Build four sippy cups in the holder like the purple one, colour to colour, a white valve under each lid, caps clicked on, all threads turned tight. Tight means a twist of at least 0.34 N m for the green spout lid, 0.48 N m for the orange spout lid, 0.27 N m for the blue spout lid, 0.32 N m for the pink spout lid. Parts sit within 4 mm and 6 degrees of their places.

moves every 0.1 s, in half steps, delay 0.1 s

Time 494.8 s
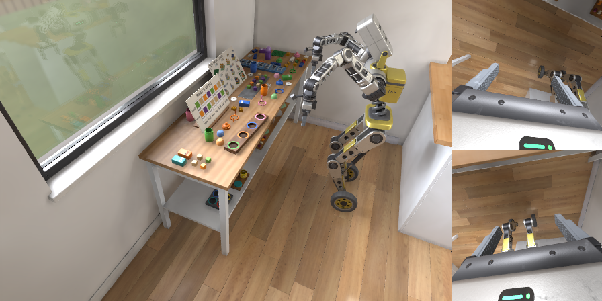C541 R664742742500600500534500594110e722699784 L615737579500600500535500594110e666666628

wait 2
L502500497498500499500
L504498493497498498500
L506496490493496496500
L510492485491496492500
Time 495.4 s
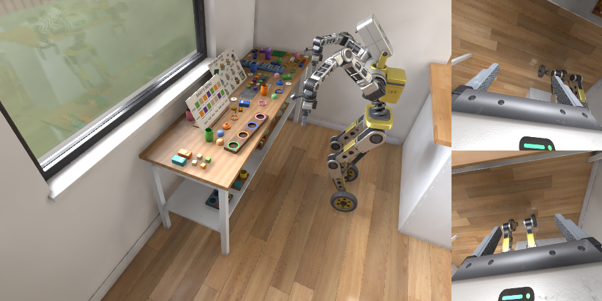C541 R664742742500600500534500594110e722699784 L616737578502600497533502594110e665667629

L512490481488496490500
L514490478486494489500
L516484475481492488500
L520480472478492486500
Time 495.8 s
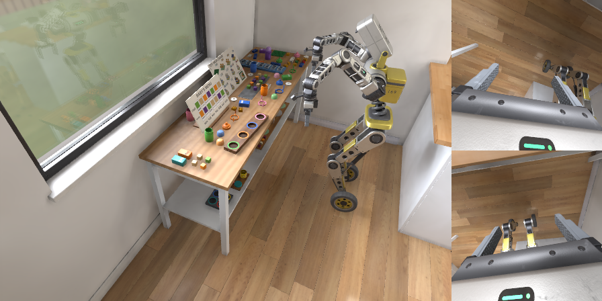C541 R664742742500600500534500594110e722699784 L619735574509599488530508595110e664669630

L523474472477490483500
L522470469473488483500
L523462472469488482500
L523454475467486481500
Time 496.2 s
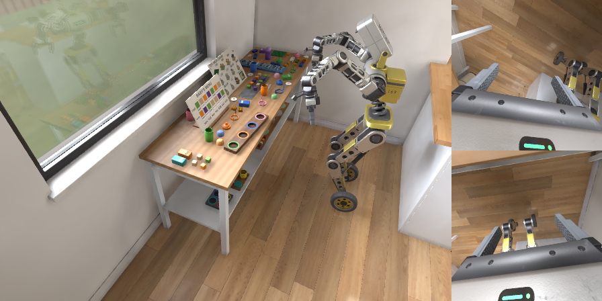C541 R664742741500600500534500594110e722699784 L624727567525592468524526594110e661674635

L523448479462484481500
L522440483458484480500
L521432492454482480500
L518424505450480482500
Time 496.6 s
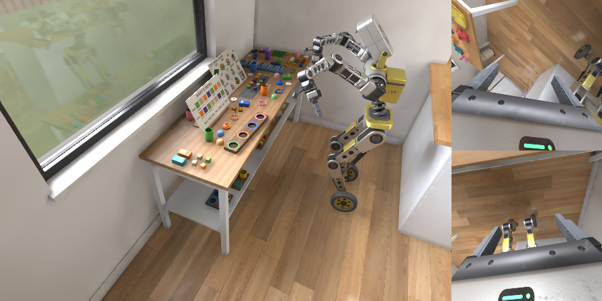C541 R664742742500600500534500594110e722699784 L628716563540576449518548586110e659680639

L514416516446480485500
L510412530441482484500
L505410548436482485500
L502410568430482491500
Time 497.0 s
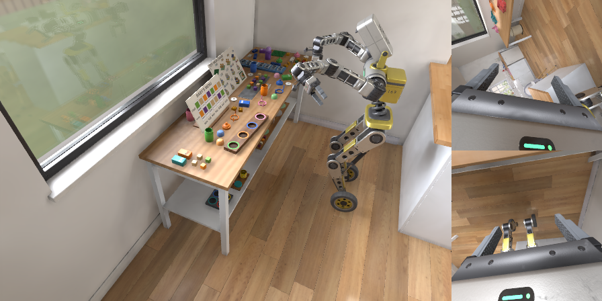C541 R664742742500600500534500594110e722699784 L631694570558538428515582555110e657693648

L497414586428484494500
L495422601427486496500
L492432606427490496500e499568521
L491446601433492490500e500574512
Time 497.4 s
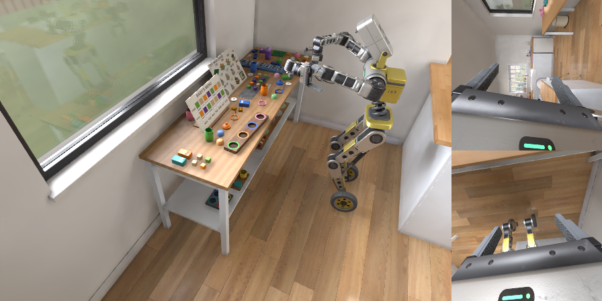C541 R664742742500600500534500594110e722699784 L630677591566494425514599504110e657706654

L487458584442492482500e496570500
L483462565452490474500e492564486
L479468551457486468500e487566473
L474476552460480463500e489570465
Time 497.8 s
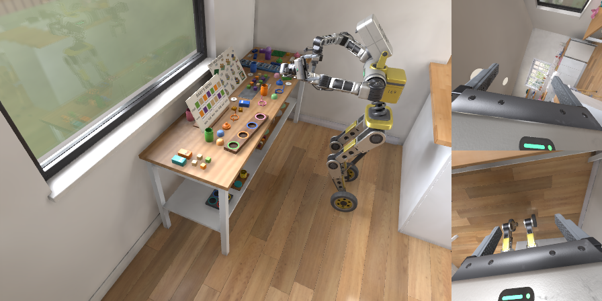C541 R664742742500600500534500594110e722699784 L627669606566460437529591471110e656717654

L469484563462476459500e491572461
L471490579463468462500e495566459
L487492591467456470500e496556457
L508488592476444482500e496544457
